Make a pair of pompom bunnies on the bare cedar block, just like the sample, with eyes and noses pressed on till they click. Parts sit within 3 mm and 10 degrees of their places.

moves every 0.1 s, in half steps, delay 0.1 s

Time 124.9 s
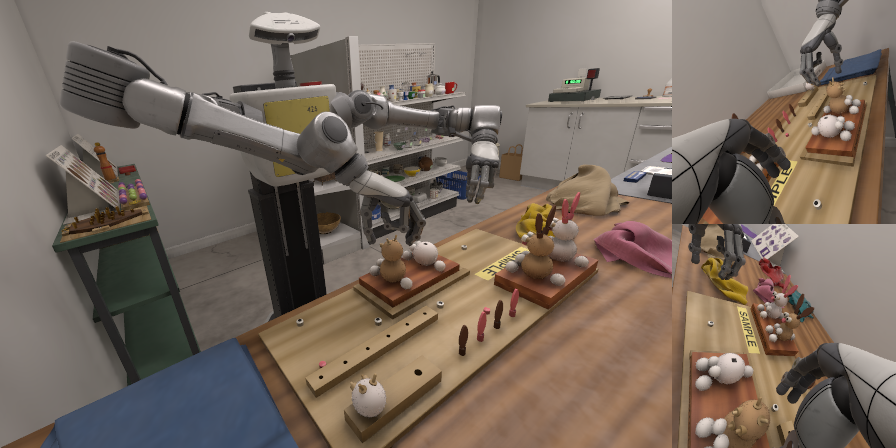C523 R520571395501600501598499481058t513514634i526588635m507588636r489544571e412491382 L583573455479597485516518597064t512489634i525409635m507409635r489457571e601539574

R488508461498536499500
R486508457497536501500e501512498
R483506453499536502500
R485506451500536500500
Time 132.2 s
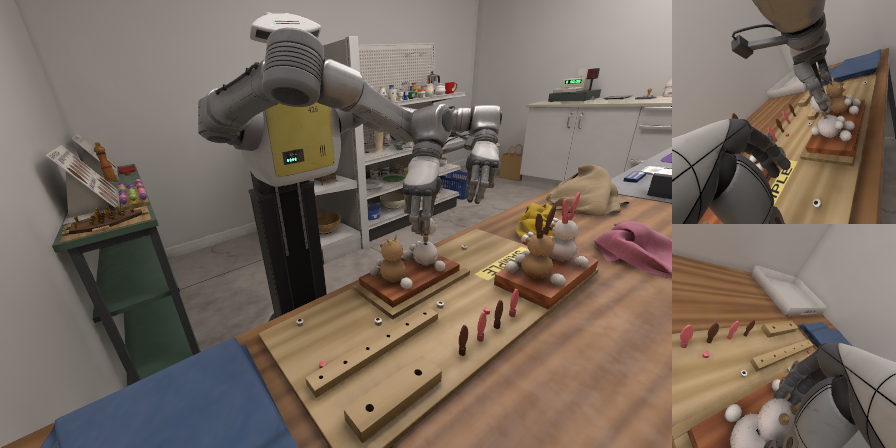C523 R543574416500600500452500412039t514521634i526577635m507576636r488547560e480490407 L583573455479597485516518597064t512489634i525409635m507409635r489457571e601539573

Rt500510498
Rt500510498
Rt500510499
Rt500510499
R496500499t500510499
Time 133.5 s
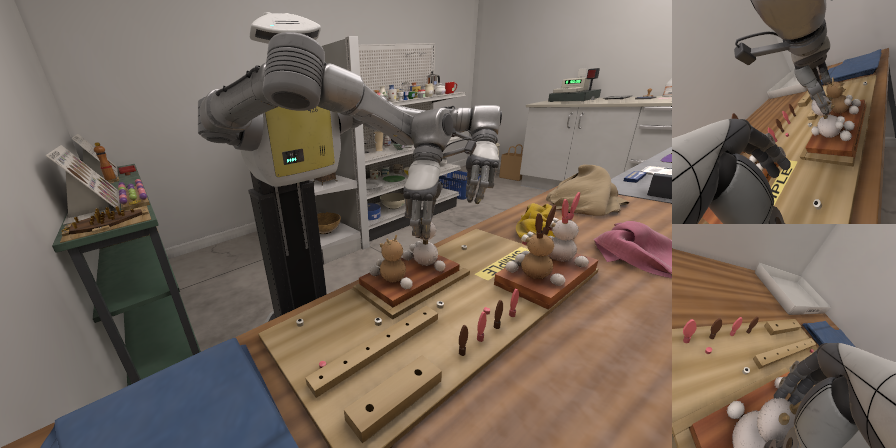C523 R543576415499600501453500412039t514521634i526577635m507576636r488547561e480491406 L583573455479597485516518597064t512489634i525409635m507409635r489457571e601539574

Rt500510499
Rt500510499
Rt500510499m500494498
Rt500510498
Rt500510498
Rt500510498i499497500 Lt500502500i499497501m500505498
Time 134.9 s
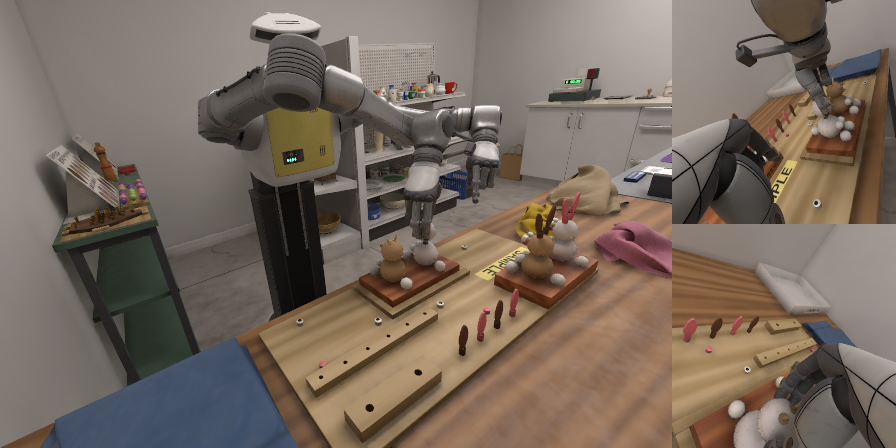C523 R543577415499600501453500412039t514521634i525577636m507576635r488547561e480492406 L583573455479597485516518597072t509510633i516390635m507453581r489457571e601539574

R497500501t500510499 L494500491498502499500t501494500i500504500
R497504501t500510499 L492504480498506496500t501492501i500506500
R497508501499500502500t500510498 L488510463496508492500t502491500i500506499
R497510501t500507499m500495499 L483516450494512491500t502490500i500502498
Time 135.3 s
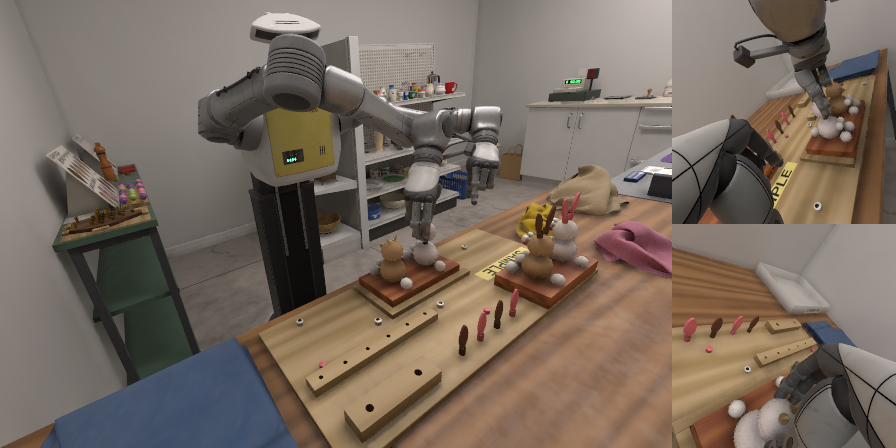C523 R543578415499600501453500412039t514521634i525577636m507576635r488547561e481493407 L582574452480597485520519596060t510503634i516401638m507453580r489457571e602543569

R497508501t500502500i500499500m500498500 L483518443492514490500t502489498i500501498
R497504501t500499500i500501500m500501500 L481518439493514488500t502490494i500503498
L481518439493514488500t503490492i500507496
Ri500501500m500501500 L479518438493514488500t503491491i500509493
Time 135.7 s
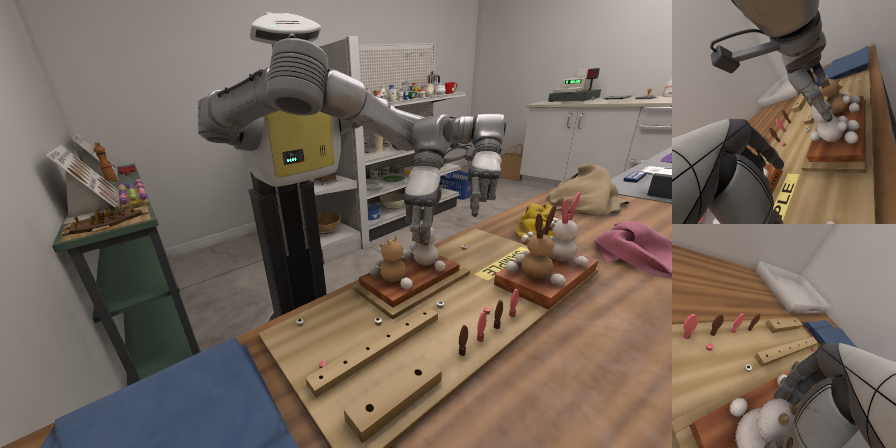C523 R543579415498600500453499412041t513520634i525577636m507576636r488547561e481494407 L580578441485597482529521593045t512490631i516403635m507453580r489457571e602549559

R498490503t500499500i500501500m500501500 L479518438492514487500t502491494i500510490
R499480502t500497500i500503500m500503500 L481518439493514486500t502491497i500509492
R497466501t499494500i500507500m500508500r500499503 L481518439494514487500i500509496
R497458501t499496500i500507500m500508500r501497506e498460511 L481518439493514488500i501509499
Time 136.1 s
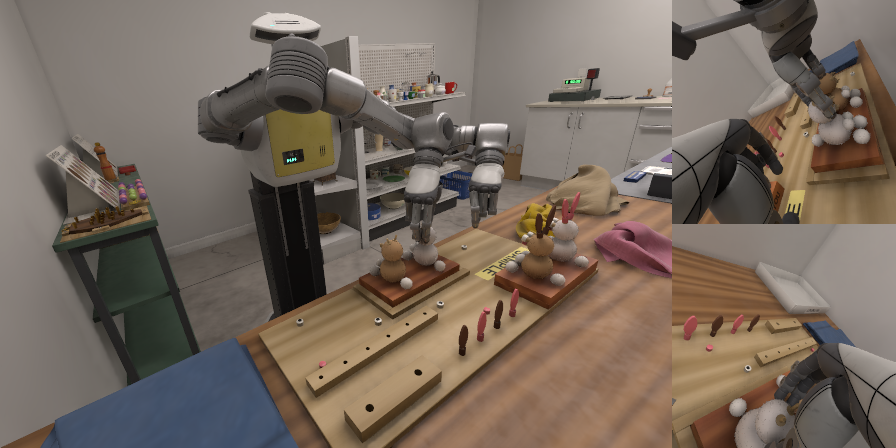C523 R543578416498600500453499412045t513518634i526579636m507579636r488547561e481493407 L576583427491597479541522588026t515477622i517417625m507453580r489457571e601554544

R497454498502496501500t500499500r501497507e497448515 L481520439493514488500i501510500
R495456497502488501500r500499506e490454508 L482518440494514487500t501498500i501505500
R490466493500478500500r500500504 L481518439494514487500t501496500i501504500
R487474487501470498500r500500503 L479518438494514487500i500502500
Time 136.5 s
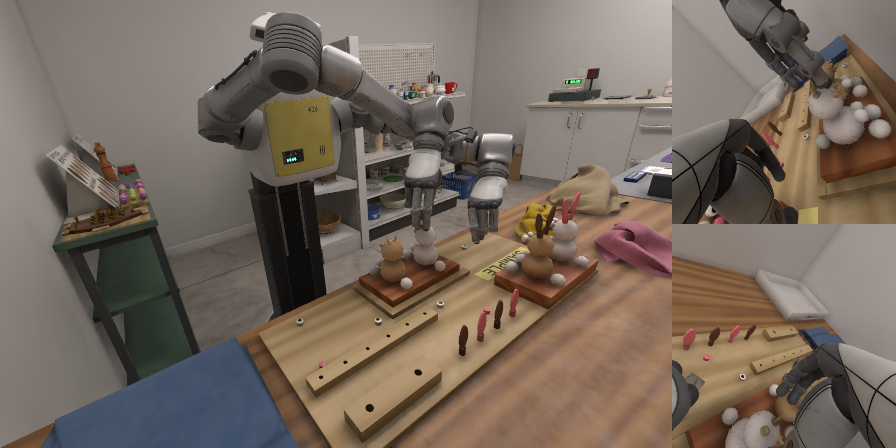C523 R543568415498600501459500409055t513515634i526586636m507586636r489544569e478481408 L573588412498597476554521582017t516474622i518428624m507453580r489457571e598558527

R483482482501466498500 L479520438494514487500t501496500
R480486477501464498500 L482518437494514487500i500504499m500500499
R476488472500464500500 L481518439494514487500t500499500i500501500m500500501
R472490467500464500500e441506458 L481520439496514485500t500499500m500500501
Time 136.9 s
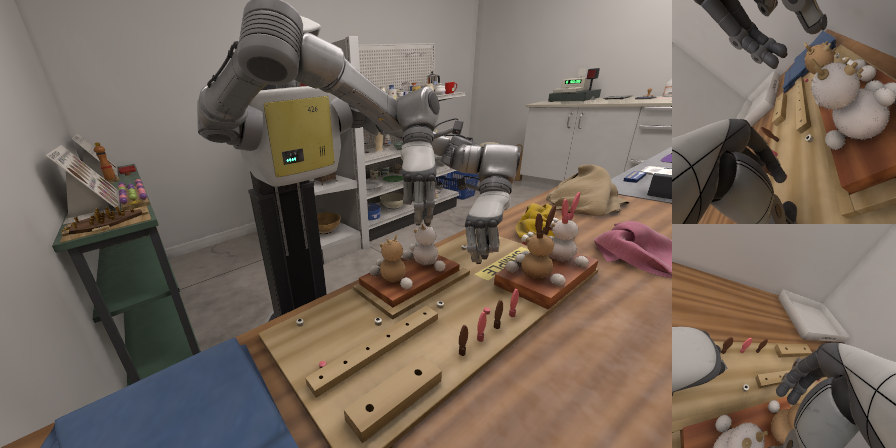C523 R539564410498600501483500401055t513515634i526586636m507586636r489544571e468478402 L569593398504596473564518574011t516469622i518431623m507453579r489457571e594559513

R467492463501464498500 L481520439496512485500
R463496458501464498500 L481518439497512486500
R459496458501464498500 L481516442497514486500
R454496457501464498500 L482516447496512488500
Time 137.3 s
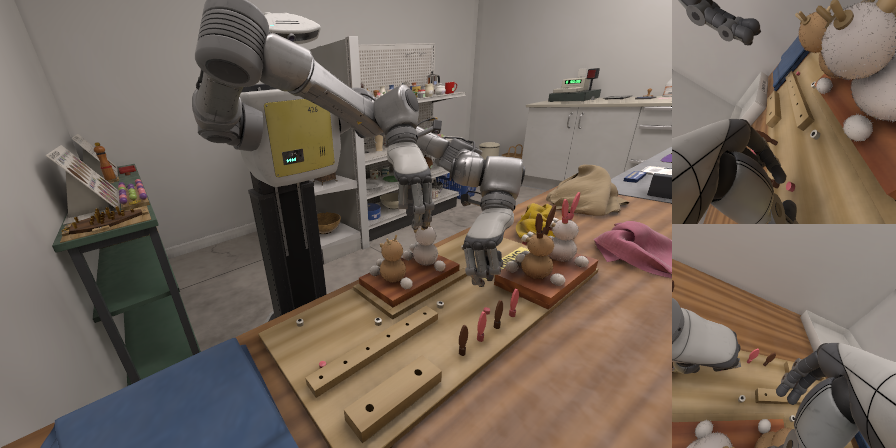C523 R534563403498600500507500400055t513515634i526586636m507586636r489544571e457479395 L566597386510595471572513568011t517468622i518430624m507453580r489457571e590558503

R452496456501464498500 L485512461497508491500
R450498457501464498500 L491506474497506493500
R446498459500464500500e406508475 L496500488
R442498464500464500500e401504482
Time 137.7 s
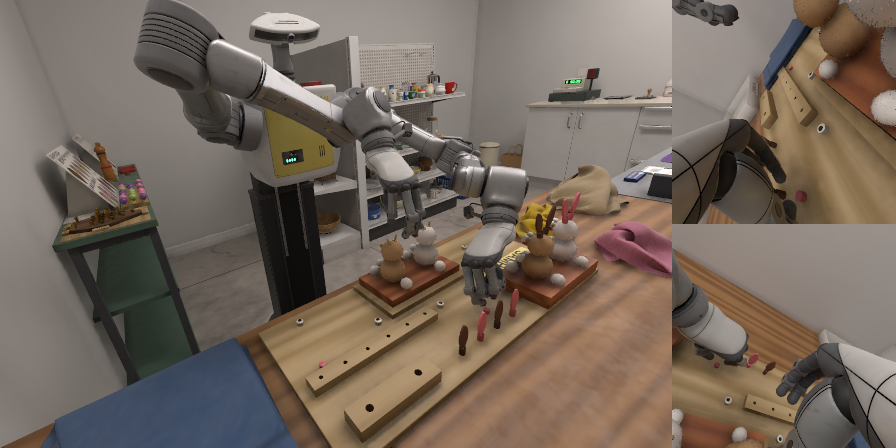C523 R523563392499600501537501407055t513515634i526586636m507586636r489544571e432480386 L564600376515594468578509562011t517468622i518430624m507453580r489457571e585557493

R440496467501464498500e398506487
R439496469501464498500e395508492
R437494472501464498500e397508499
R433496477501464498500e399506507
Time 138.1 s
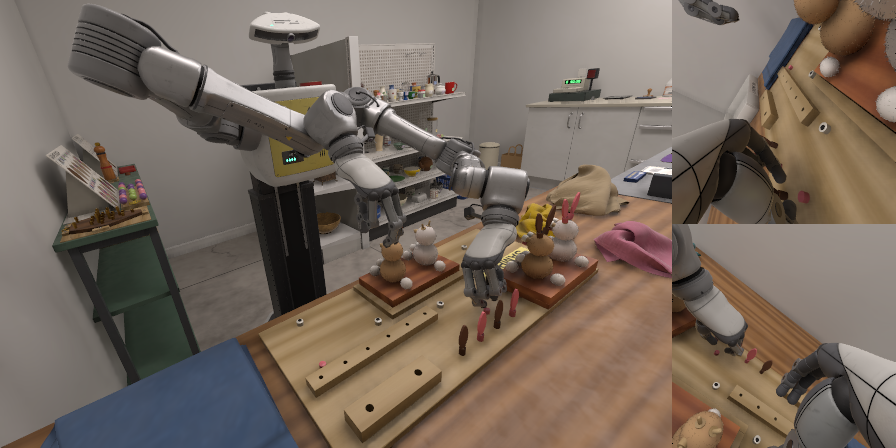C523 R512562386499600500558501419055t513515634i526586636m507586636r489544571e415480385 L564600376515594468578509562011t517468622i518430624m507453580r489457571e585557493

R433494482501464498500
R432494486500464500500
R431494488500464500500
R433494492501464498500
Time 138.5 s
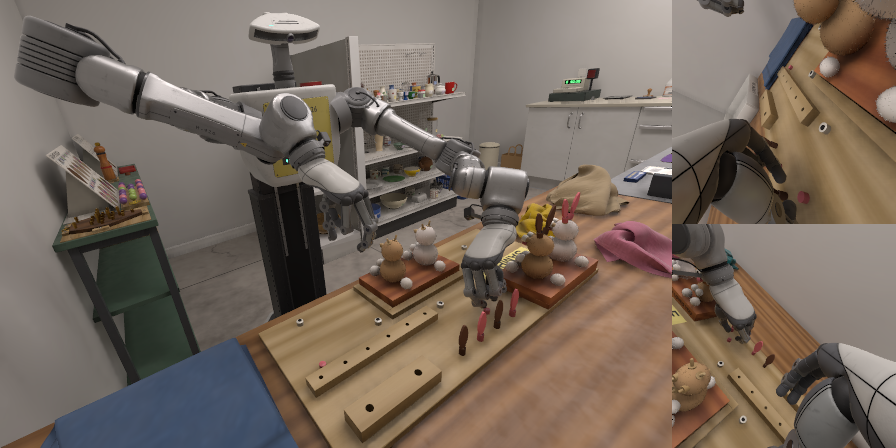C523 R497562381499600500578500438055t513515634i526586636m507586636r489544571e393481388 L564600376515594468578509562011t517468622i518430624m507453580r489457571e585557493

R435492493501464498500
R438492495502464501500
R446492498502464501500e458474530
R452492499502462501500
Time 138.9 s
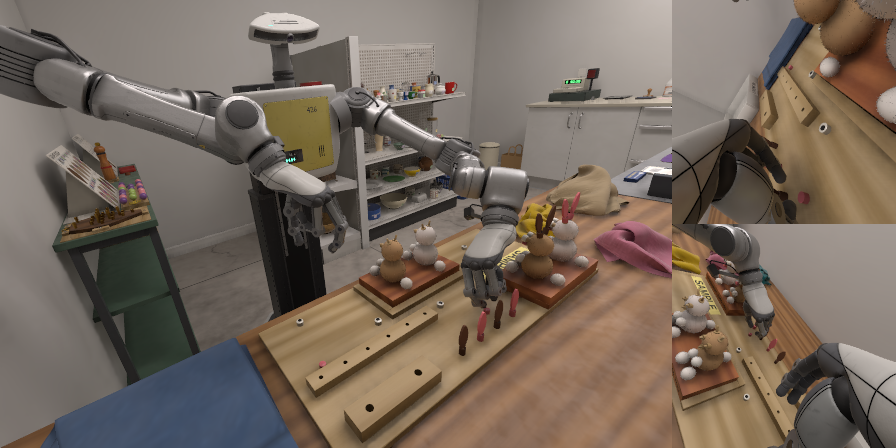C523 R482561379500600500593500464055t513515634i526586636m507586636r489544571e374478396 L564600376515594468578509562011t517468622i518430624m507453580r489457571e585557493

R460492499499464502500
R467492499499464502500
R474492499501466503500
R480490501502468501500
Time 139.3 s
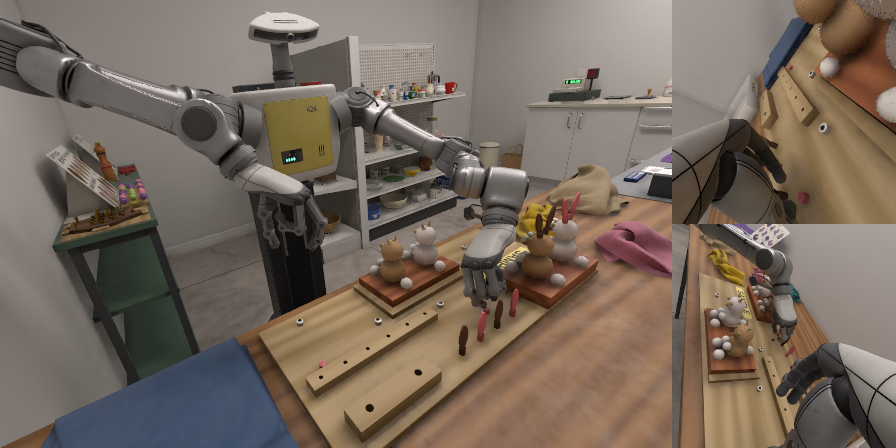C523 R474560378500600500599499488055t513515634i526586636m507586636r489544571e369475400 L564600376515594468578509562011t517468622i518430624m507453580r489457571e585557493

R488492504500474500500
R492494504499482502500
R498496503501492503500
hold
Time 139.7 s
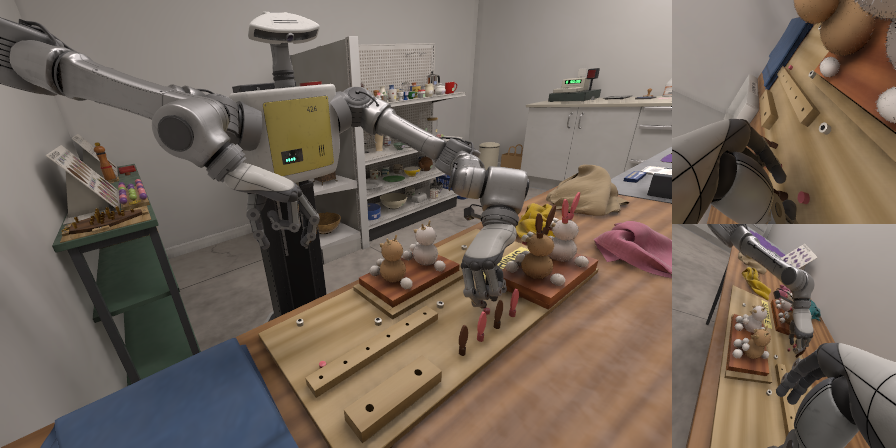C523 R471558378501600499600499507055t513515634i526586636m507586636r489544571e368475401 L564600376515594468578509562011t517468622i518430624m507453580r489457571e585557493

hold
hold
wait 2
R502498504 L502498504
hold
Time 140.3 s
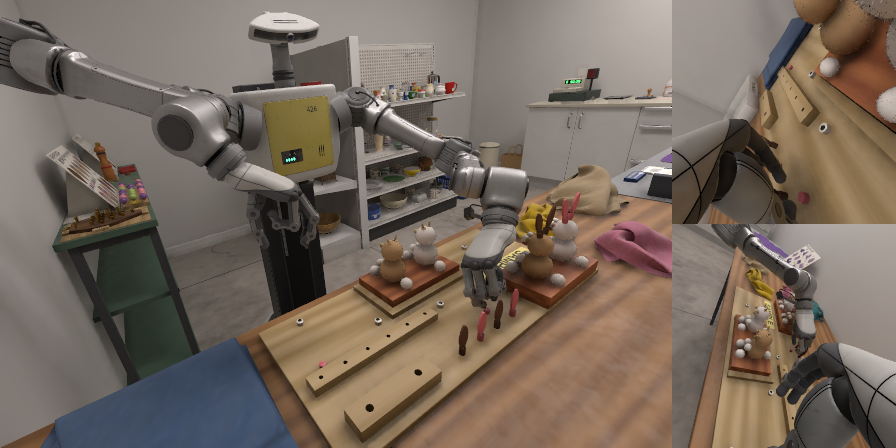C523 R471558378500600500600500507055t513515634i526586636m507586636r489544571e369475401 L564600376515594468578509562011t517468622i518430624m507453580r489457571e585557493

R501498506 L502498504
R501498506
hold
hold
L501502503
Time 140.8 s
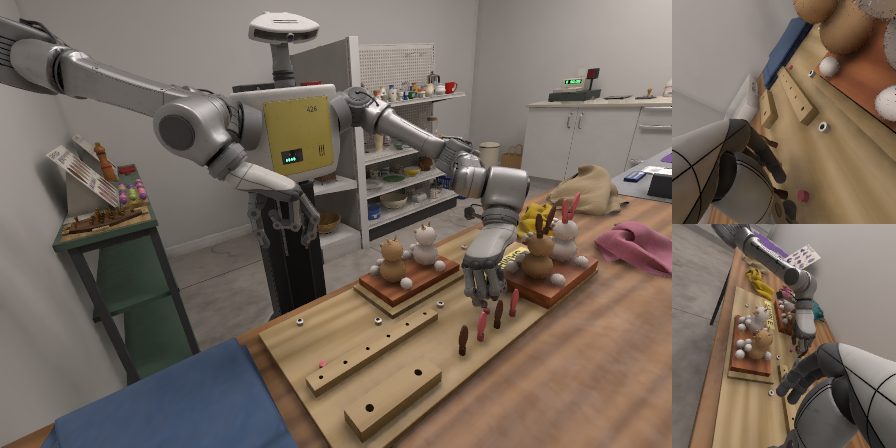C523 R471558378500600500600500507055t513515634i526586636m507586636r489544571e369475401 L564600376515594468578509562011t517468622i518430624m507453580r489457571e585557493

L499504504
L499510504
L501512503
L499514502
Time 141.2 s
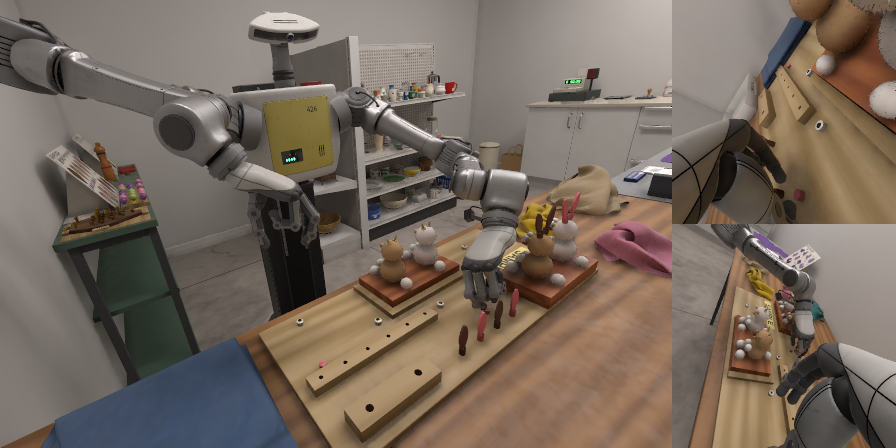C523 R471558378500600500600500507055t513515634i526586636m507586636r489544571e369475401 L564602376515594468578509562011t517468622i518430624m507453580r489457571e585558493

L501514503t500499500i500502500
L501512503t501495500i501505500
L501508503i501505500
Lt501495500i501506500
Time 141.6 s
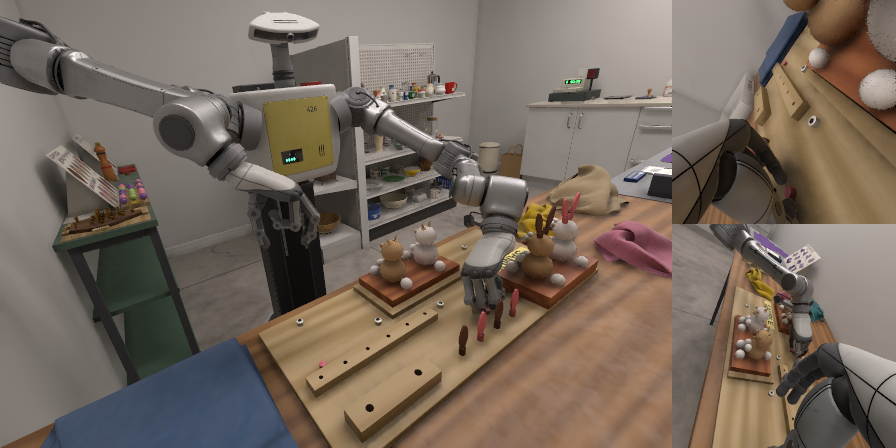C523 R471558378500600500600500507055t513515634i526586636m507586636r489544571e369475401 L564605376515594468578509562005t517465622i519434624m507453580r489457571e584559493

Lt501496500i500505500
Lt501496500i500506500
Lt500499500i500502499
Lt500499499i500502498m500500498r500500499
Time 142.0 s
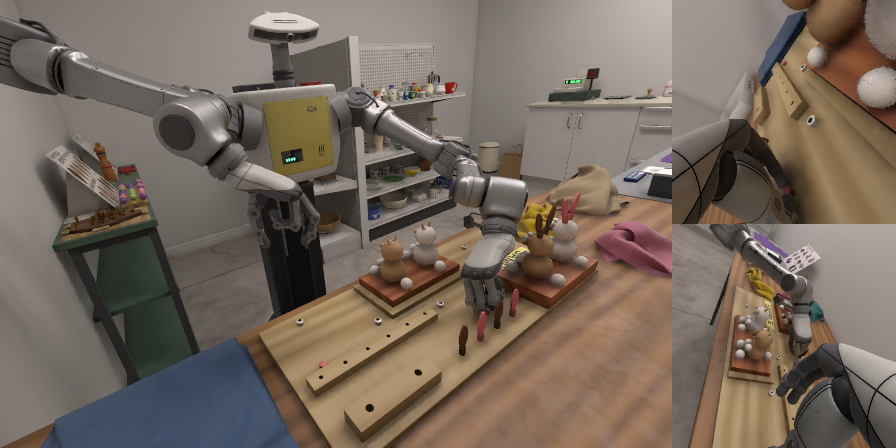C523 R471558378500600500600500507055t513515634i526586636m507586636r489544571e369475401 L564605376515594468578509562000t518462623i519438625m507453580r489457571e584559493

L501498503m500500497r500499498
L501494503m500500497r500499497
L501490503m500500498
L501480503
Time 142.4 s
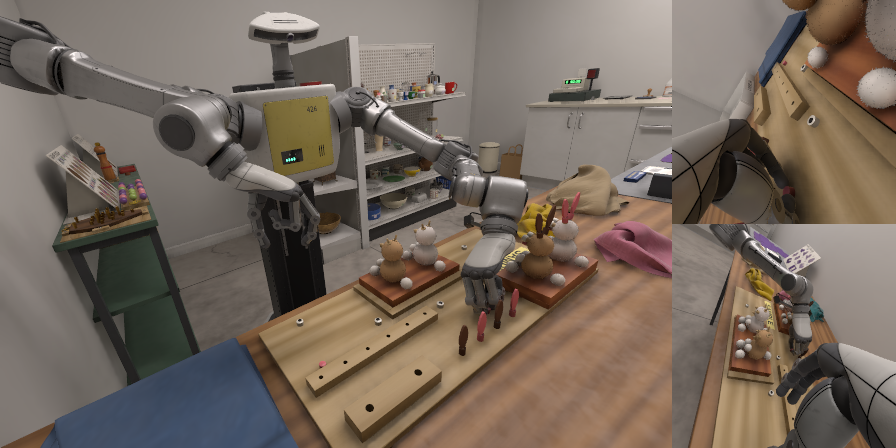C523 R471558378500600500600500507055t513515634i526586636m507586636r489544571e369475401 L564604376515594468578509562001t518463622i519438624m507453577r489456568e584559493

L499468504498500499500
R501498503 L499446504496502495500
L498426506494504494500
L497408505490504493500
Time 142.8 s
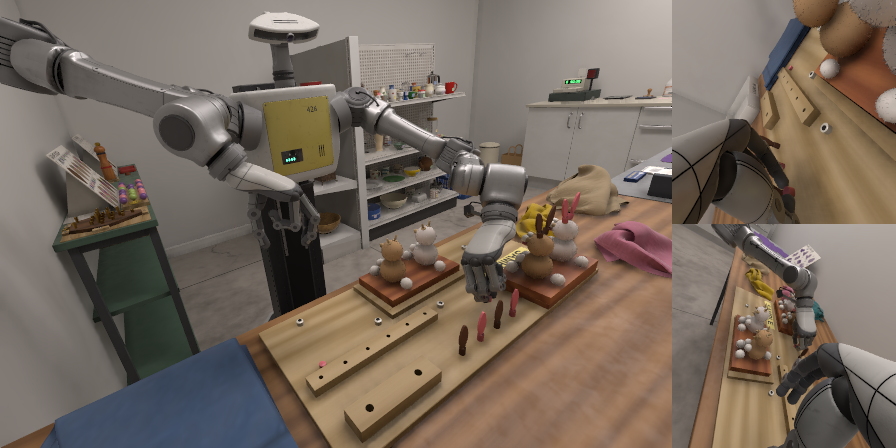C523 R471558378500600500600500507055t513515634i526586636m507586636r489544571e369475401 L564596376517592466579508561001t518463622i519438624m507453577r489456568e586556494

L497400508488504492500
L498398511485504490500
L496402514482506488500
L492418519480506484500
